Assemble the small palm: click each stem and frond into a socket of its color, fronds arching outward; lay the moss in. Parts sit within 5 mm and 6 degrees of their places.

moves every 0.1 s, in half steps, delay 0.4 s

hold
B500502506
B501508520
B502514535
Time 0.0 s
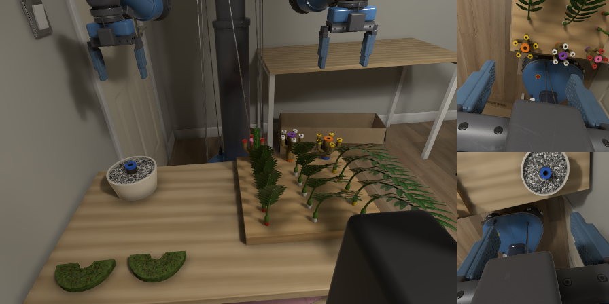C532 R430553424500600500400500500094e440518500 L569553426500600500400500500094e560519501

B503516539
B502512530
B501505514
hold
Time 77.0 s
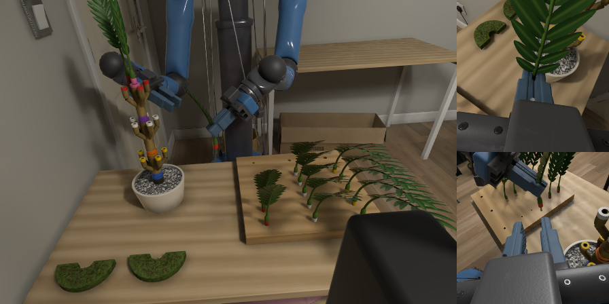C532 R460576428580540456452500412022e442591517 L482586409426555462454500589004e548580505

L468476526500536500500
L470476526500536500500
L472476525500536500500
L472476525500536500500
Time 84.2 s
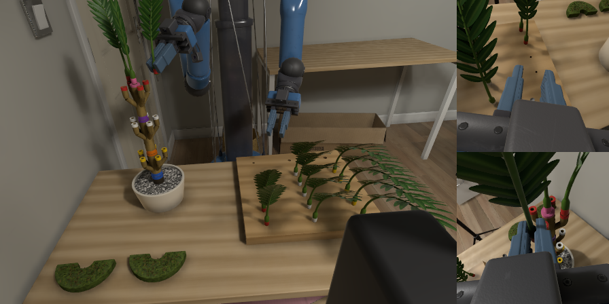C532 R453544413456543421413500549010e466586503 L529599421471555422406500535026e560595540

R495492497498536501500 L535532506502474499500
R493494496499532502500 L526522504502480499500
R490498495501524502500 L513510502
R487500491500516500500
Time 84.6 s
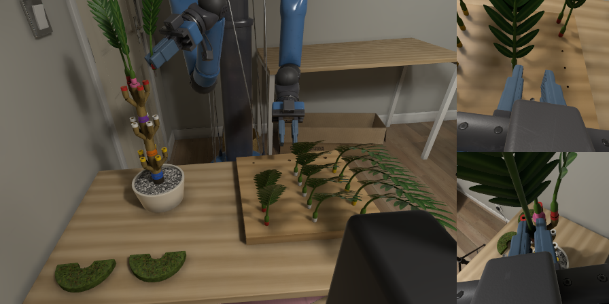C532 R452541413435542436430500571010e472581496 L539609422494557418400500508026e560595545

R478504488500508500500
R473504485
R481502491
hold
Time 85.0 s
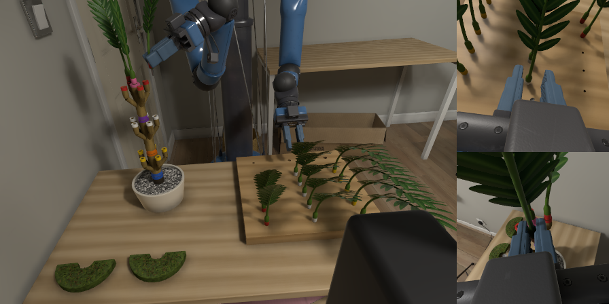C532 R450540412423541452447499585010e476576490 L544613423504558419400500496026e560596546

hold
hold
R502502499 L501508489500498500500
R502506499 L502516479
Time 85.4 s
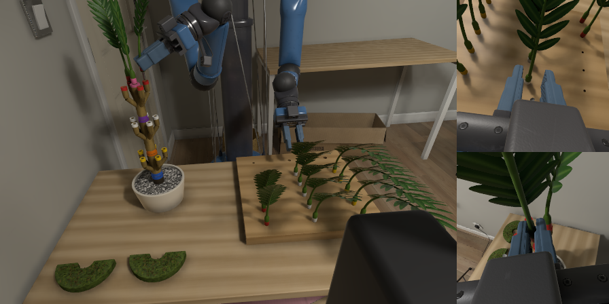C532 R446541409421541454449500586010e474575488 L544613423504558419400500496026e560596547

R500510500 L501518475498498499500
R500514500 L501518477
R500516500 L500514479499498498500
R501520502 L500512481
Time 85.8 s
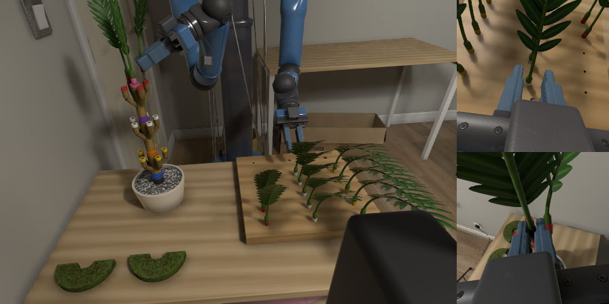C532 R446541409422541453449500586010e474575489 L544614421504558419400500495026e560595546

R501524502 L499510484
R500526500 L501508489
R501528502 L501504496
R500538500
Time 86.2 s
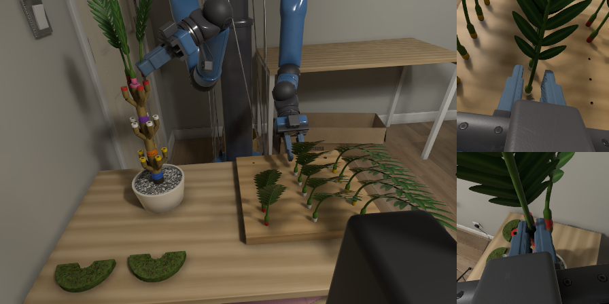C532 R446545409422541453449500586010e474577490 L544618416506557418400501494026e559595542

R499546498 L499502496
R499552496
hold
R498550494
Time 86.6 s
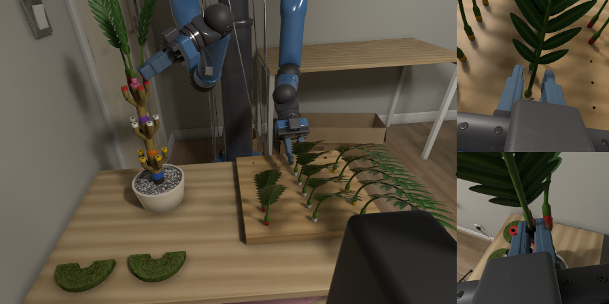C532 R446547410421538452449501586010e473578493 L544619414506557418400501494026e559594539

R496538495
R496524495
R496510495
R499498496
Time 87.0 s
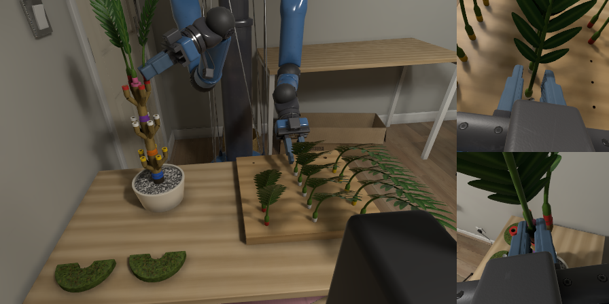C532 R447547410420536451449502586010e473579494 L545619415506557418400501494026e559594539

R500496500
R503498503
hold
hold
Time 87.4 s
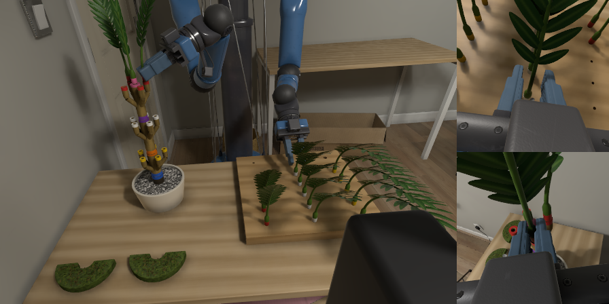C532 R446547409421539453449500586010e473579492 L544620414506557418400501494026e559595539

hold
R501498502500500500500
hold
hold
hold
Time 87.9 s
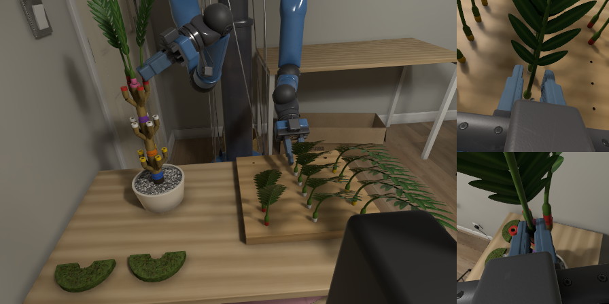C532 R446547409421540453449500586010e473578492 L544619414506557418400501494026e559595539

R501498502500500500512 L501500502500500500474
hold
L500500500
hold
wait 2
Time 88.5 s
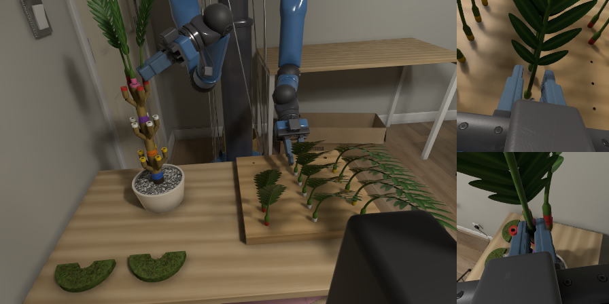C532 R446547409421539453449500586010e473578492 L544620414506558418400501494026e559595539

hold
L501496502496500501500
R502500499 L501492504492500502500
R515494508501500498500 L501478504
R531484520 L501460502
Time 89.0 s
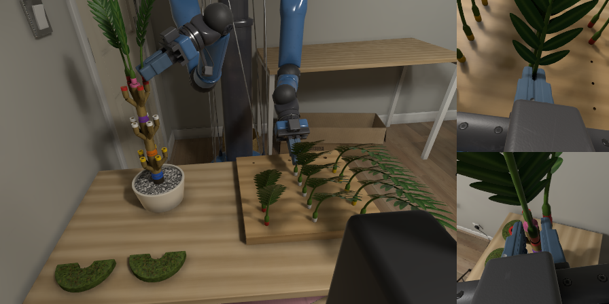C532 R446547409421539453449500586022e473578492 L544620414506558418400501494004e559594539

R536484522501496498500 L498454501
R536492521500490500500 L496458501500502500500
R539504524500482500500 L485468500500510500500
R542512527500472500500 L473474500500520500500
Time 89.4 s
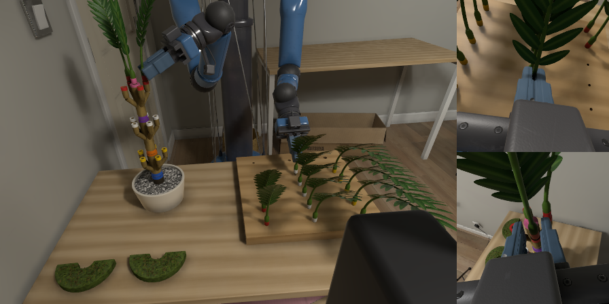C532 R448546411421541453449500586022e474578492 L545616414505555417400500494004e559595541

R542518529498466501500 L463478501500528500500
R542522529498464501500 L454480501500532500500
R542526527501464502500 L448482501500536500500
R539528526501464502500 L446484502501538502500
